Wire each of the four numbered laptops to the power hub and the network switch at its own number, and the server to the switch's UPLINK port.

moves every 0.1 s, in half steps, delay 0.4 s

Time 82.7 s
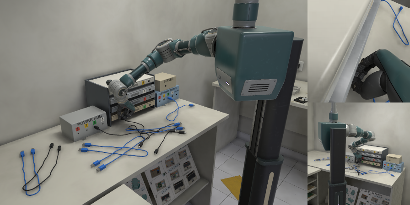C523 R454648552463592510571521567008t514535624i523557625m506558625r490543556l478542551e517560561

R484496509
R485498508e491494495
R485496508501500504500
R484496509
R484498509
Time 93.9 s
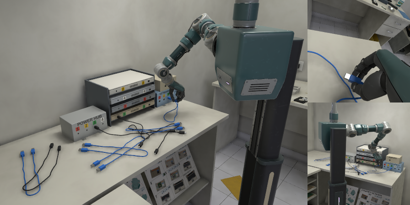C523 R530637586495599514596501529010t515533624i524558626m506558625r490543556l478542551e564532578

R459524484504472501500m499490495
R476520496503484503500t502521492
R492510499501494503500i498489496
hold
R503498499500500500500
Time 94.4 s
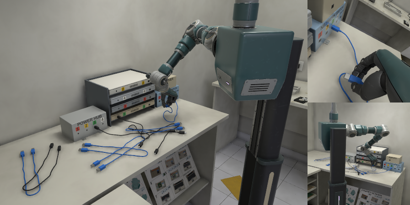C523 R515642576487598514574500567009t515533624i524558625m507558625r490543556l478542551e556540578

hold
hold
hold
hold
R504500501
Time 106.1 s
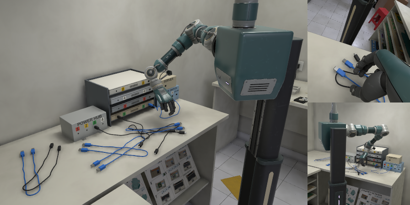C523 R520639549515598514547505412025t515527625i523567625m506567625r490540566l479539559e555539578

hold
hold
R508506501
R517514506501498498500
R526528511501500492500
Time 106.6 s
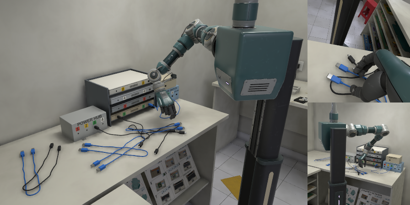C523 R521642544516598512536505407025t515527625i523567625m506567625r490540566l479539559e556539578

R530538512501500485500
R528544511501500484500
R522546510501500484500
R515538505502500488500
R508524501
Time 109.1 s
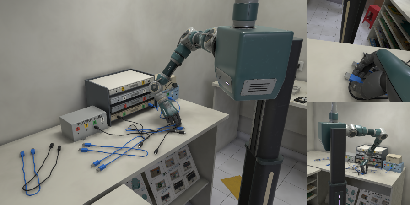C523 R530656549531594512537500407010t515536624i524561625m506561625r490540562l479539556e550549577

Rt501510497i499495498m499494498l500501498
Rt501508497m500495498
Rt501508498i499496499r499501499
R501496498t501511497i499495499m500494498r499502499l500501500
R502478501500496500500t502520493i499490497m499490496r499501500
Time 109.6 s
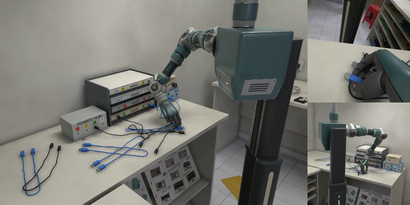C523 R530656549531594512537500407010t515536624i524561625m506561625r490541558l479540552e550549577

R502456507500490500500t503530486i498485494m499485493
R505446516499474502500t503528487
R506446525501458504500t503527489i497487495m499486494r500501499
R506454534501450504500t503525489m498487494
R506464540499446502500t503524490i498488496l500500499
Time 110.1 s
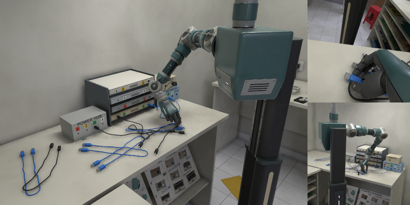C523 R529653549530594513539500408010t515536624i524561625m506560625r490542557l478542551e550548577

R505474542499442502500t502523491i499489496m499489495
R507480542499442502500t502522491
R507486542499444502500t502521491i498490496m500490495
R505490542499444502500t502520492
R505494542499442504500i498490497m500490496
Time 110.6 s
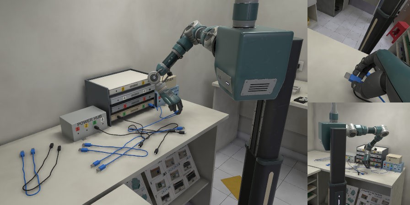C523 R530641558519595523573501432009t515536624i523561625m505560625r490543556l478542551e554541578

R507496542499442504500t502523491i499489496m500489495e518488502
R507498542499442502500t502525490i499488496m500488495
R504500544497444501500t502524490
R504504546497444501500t502523491
R501506547497442501500
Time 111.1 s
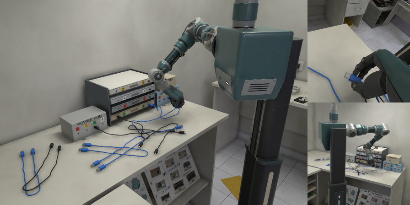C523 R530639571503596528598503480010t515536624i523561625m506560625r490543556l478542551e556537578

R501508549497442501500t502521492i498490497m499489495
R499510552497444501500
R497516552497448501500t501520492
R494520549498454499500t501520493
R489522539498464499500t501519493i498491497m499490496
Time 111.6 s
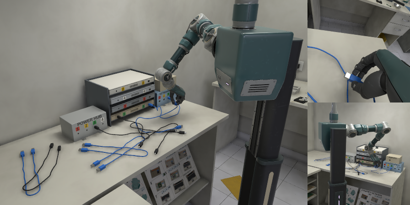C523 R530640583488597522594504533009t515536624i524560625m507560626r490543556l478542551e561532578

R491520527500476500500
R494512513499488502500t501518493i498492497m499491496
Rt501518494
Rt501517494
Rt501518493
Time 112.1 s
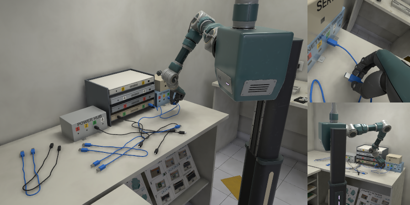C523 R528645596480597512572506569010t515535624i524560625m507560626r490543556l478542551e562529578

R500498500
R490502509
R477504520t501520493i499490497m499490496
R465508530503502499500t501521492m499490495
R458508538m499489495
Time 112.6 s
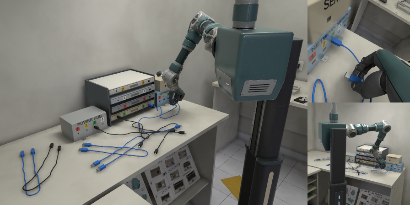C523 R527646597479597511570507571010t515535624i523561625m506560626r490543556l478542551e562529578

R460508537
R466504533t501520492m500490495
R475500523
R483498513
R490498509t501519493i498491497
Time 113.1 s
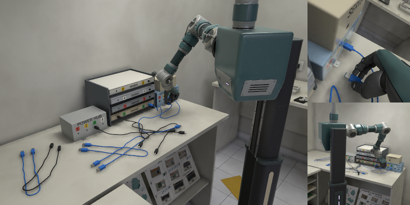C523 R519648605480597513571505570010t515536624i524561625m506560625r490543556l478542551e559534578

R496500505
R497500503
R497498503
R497498503
R497498503
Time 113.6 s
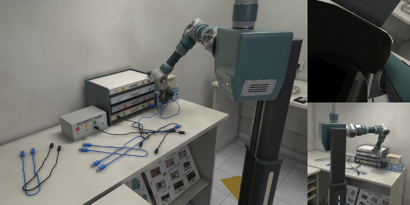C523 R513649610480597513571505570010t515536624i524561625m507560625r490543556l478542551e557538578

R497498503
R496498505
hold
hold
Rt503520493
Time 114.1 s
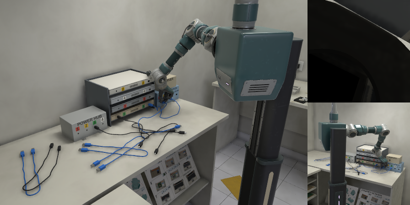C523 R512649611480597513571505570010t514536624i523560625m507560625r490543556l478542551e556538578

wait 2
R496500501501500503500
hold
R496500499499498502500
R496498501
hold
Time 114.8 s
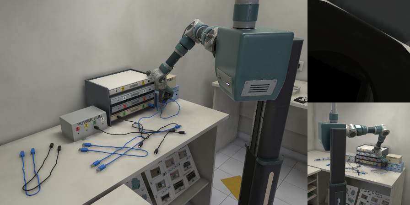C523 R512649612480597513571505570010t513535624i523560625m507560625r490543556l478542551e556539578

R494498500t504520493m499490496
R494500500
R496500501
hold
hold
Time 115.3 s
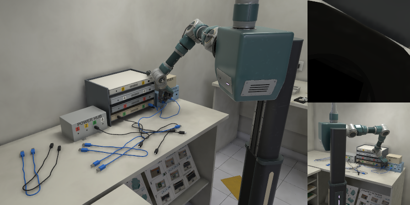C523 R512649612480597512570506571010t514535624i523560625m507560625r490543556l478542551e556539578

R493498502t506532485i498486494m499485492r500500501l501500501
R490496505501500503500t509545472i497478490m499477487
R482496509501500504500t509547469i497477489m499476486
R475494511t510547469r500500499
R472494509501500504500i496477489l500500499
R470494509i499476488
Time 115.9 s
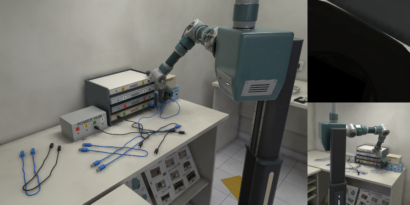C523 R511649612480597512570506571009t514535624i523560625m506560625r490543556l478542551e556539578

R468494508500498506500t511545470
R464494507
hold
hold
R460496501501496509500
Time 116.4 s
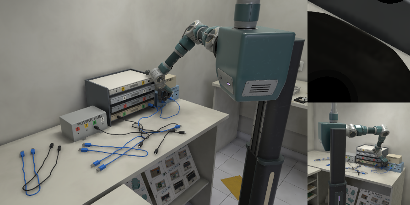C523 R510648614480597512571506570008t511537623i524559625m505561625r490543556l478542551e555540578

R454496497
R456500500
R460500508499494508500
R467498516500494506500
R471496522502496507500
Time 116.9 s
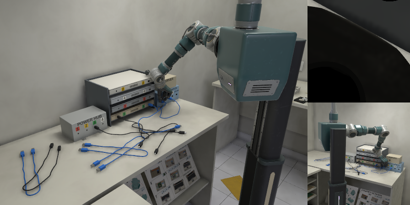C523 R510648613480597512572506570008t511538623i523560625m506561625r490543556l478542551e555541578

R468492519
R461490514
R456492511501494511500
R454494506
R454496506
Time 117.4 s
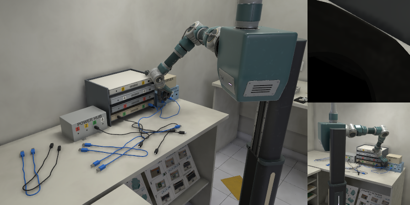C523 R510649614481597512572505569008t511538623i523560624m506561625r490543556l478542551e554542578

hold
hold
R484498499500494506500
R506502494499494502500
R509502492
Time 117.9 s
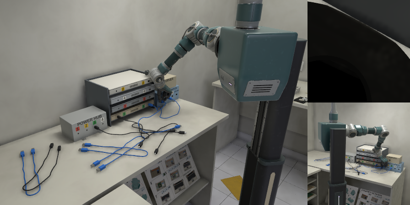C523 R510649613480597512572506569008t511538623i523560625m506561625r490543556l478542551e554542578

hold
hold
R496500492499498502500t506536481i496481493m499480491
Rt502513495i498494498m500493497
Rt499500500i500501500m500501500
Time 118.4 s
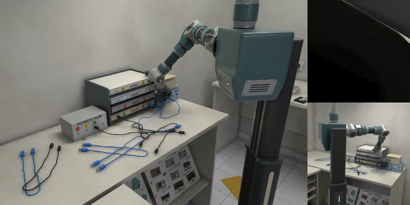C523 R510649613481597512571505570008t513537623i525560625m506561625r490543556l478542551e555540578

R496500494t499499500i500501500
R498500493t499499500i500501500m499502500
R503498491t500498500i500501500m499502500
R513492479500500500500t500493500i500505500m500505500r500499501l500499501
R525484462500504500500t501492500i499506499m500506499r500499502
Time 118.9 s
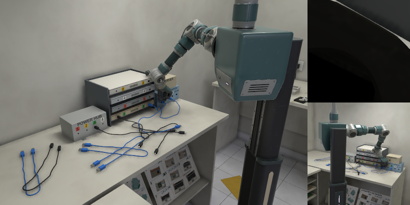C523 R510649613480597512571506571011t514536624i525561625m507562625r490543556l478542551e555539578

R534478442500518500500i498506499m500504499r500498506l500499504
R535478427501532498500i499503500m500499500r500499504l501499504
R528480423499542497500i499499501r500498504l501499506
R519484424499548497500t501500501i500496501r500498503
R514486427499550497500r500498503l501499504
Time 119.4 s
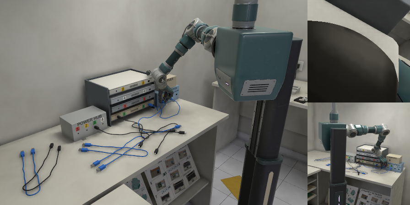C523 R513647608480597512571506570022t514530624i525567625m506568625r490542557l478541551e557537578

R512488428499552497500r500500502l500500502
R510490432499552497500r500500502
R508492433496552499500r500501501l500500501
R505492434496552499500r500501501
R505492436499552497500r500501501
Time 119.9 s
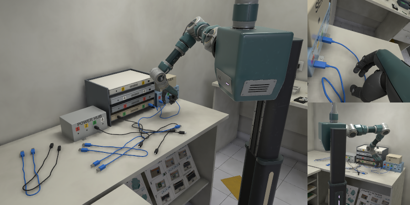C523 R520642589487597518592505538025t515527624i524567626m506567625r490539563l479539558e557536578

R505494436499552497500
R505494436496552499500r500500501
R503494434496552499500
R503496434498552499500
R503500429498550499500
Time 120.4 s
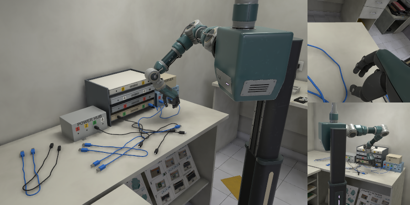C523 R522640572498598521599504490024t515527625i524566626m506567625r490540565l478539560e554540578

R501500427498548499500
R500504424497546501500
R501508429497540501500
R502514444498528499500
R501518460498518499500
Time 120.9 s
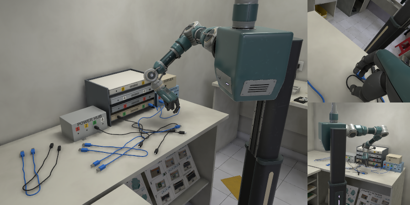C523 R523639554509598517583502444024t515527625i524566626m506567625r490540566l478539560e553542578

R501514479497510501500
hold
hold
hold
R515510507500492500500
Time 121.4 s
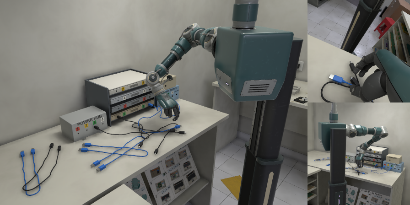C523 R523642537514598512561501421024t515527625i524566626m506567625r490540566l479539560e552544577

R528524518501486498500
R532534523501486498500
R528538522501486498500
R521536513502490501500
R513532506502494501500
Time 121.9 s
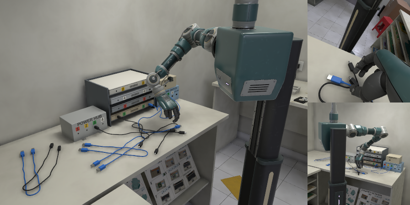C523 R524644537513598511562501421024t515527625i524566626m506567625r490540566l478539560e552544577

R506524502
R503516499
hold
hold
hold
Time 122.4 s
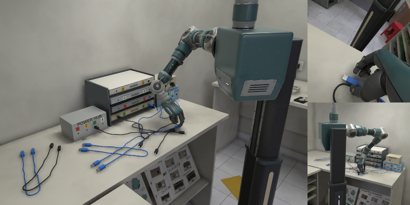C523 R530654542513598514570501428024t515527625i524566626m506567625r490540566l479539560e551548577

R504500495t500503499i500498499m500499499
R505502491t501509498i499496499m500496499r500500499l500500499
R508500490t500503500i500498500m500499500r500501500l501500500
R510500491t500508498i500496499m500497499r500500499l500500499
R509502492t501512496i499494498m500494498r500500497l501500497
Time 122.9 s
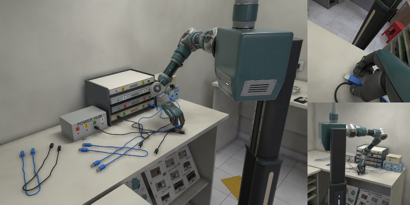C523 R530656543513598514570501429024t515527625i524566626m506567625r490540566l479539560e550549577

R509504492t500497500i500501500m500500501r500500501l500500501
R506506494t500493501i500502501r500500501l500500501
R503508497t500492502
hold
Rt500499500
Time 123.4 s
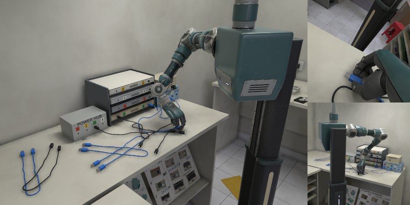C523 R531656541513598514570501428011t515536623i523562624m506562624r490540564l479539558e550550577

Rt500501500
hold
Rt500503500i500497500m500498500
R500502500t500505500i500495500m500496500
Rt500505500i500495500
R500502500t500505500i500495500m500496501
Rt501509497i499495498m500498499
Rt503527489i498486494m500490495r500500498l501501498
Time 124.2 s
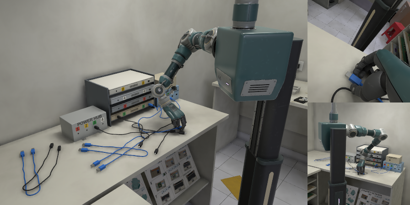C523 R532657540513598513570500429018t515530624i524563626m506563625r490540566l478539560e550550577

Rt505538480i496480491m499485491r500500497
Rt505534483i497482492m499486493l501500497
Ri497481492m499485493r500500497l500500497
Ri498480492r500500497
Rt505531485i497481493l500500498
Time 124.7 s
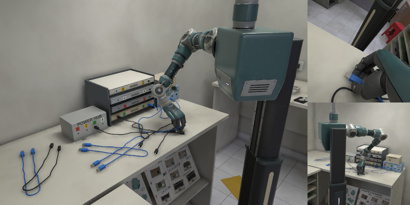C523 R532658540513598513570500429010t515535624i524560625m507559624r490540565l479539559e550550577

Rt505529487i496484494m498486494r500500497l501501498
R503498497500502500500t505526489i495486495m498488495l501501498
R503484491500508500500t504523491i496488495m498490496r500501497l500501498
R501468479500514500500t504518493i498490496m498492496l500500498
R496462461500530500500t503511496i499492497m499495497r500501498l500500498
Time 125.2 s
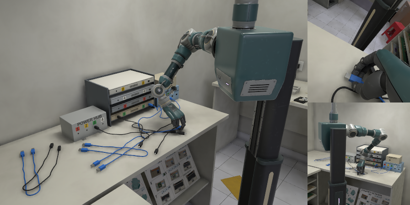C523 R532658540513598513570500428009t514535624i526559625m508559624r490540561l479540555e550550577

R494468447500546500500t504511497m499495498l500501498
R494480441500556500500t504513496m500494498r499501499
R495490439500558500500t504520493i498489496m499492497
R495498439500556500500t504526489i497486494m499490495r499502499
R496506444499550502500t505528488i497485494m499489494
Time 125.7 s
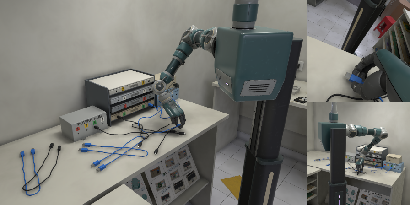C523 R531652534515598511557500418010t515534624i524560625m506559624r491541557l479541552e551546577

R497520453499538502500
R497530465500526500500t505528488m500488495
R500530481500514500500t504521492i498488496m500492497
R501524492t504519493i498489496m500493497
R501516496t504518493
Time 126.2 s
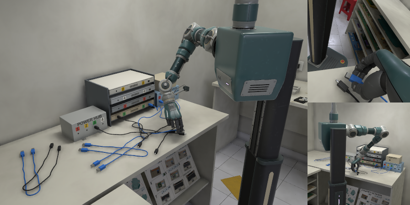C523 R530651519519598503510501401009t515535624i523559625m505558624r490543556l478542551e553543578

R501508498t504517494i498489496
Rt503517494i498490496m500493497
R503500499
hold
hold
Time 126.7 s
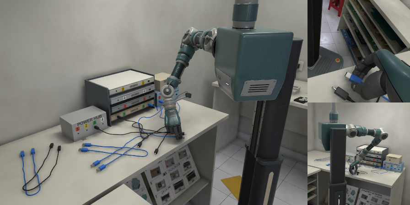C523 R529657515519598501501500400010t515534624i524560625m506559625r490543556l478542551e552548577

Rt501509497i499494498m500497498
Rt500499500i501500500m500499500
R503500497i500501500m500501500
Rt500499500i500502500m500502500
Rt500499500i499503500m500503500
Rt500498500i500503500m500504500
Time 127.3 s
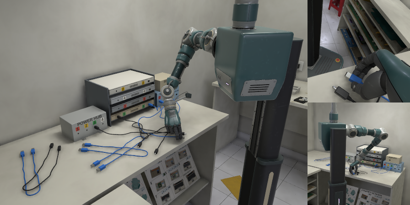C523 R529657515519598501501500400010t515534624i523560625m506559624r490543556l478542551e552549577

Rt500496500i500504500m500506501r500499504l500499503
Rt500496500m500507501
Rm500507501r500498507l501498506
Rm500506501l500499504
Rr500501503l500500503
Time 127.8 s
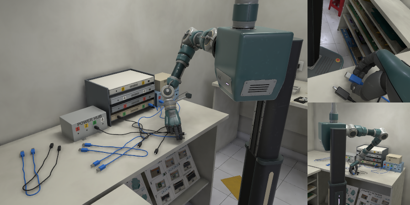C523 R530657515519598501501500400016t515531624i523563625m506561624r490543556l478542551e552549577

Rm500503502r500500502l500500502
R501500498r500500502
Rr500499503
R498490499500498500500r500500501l501500501
R497470501500496500500m500502501r500499501
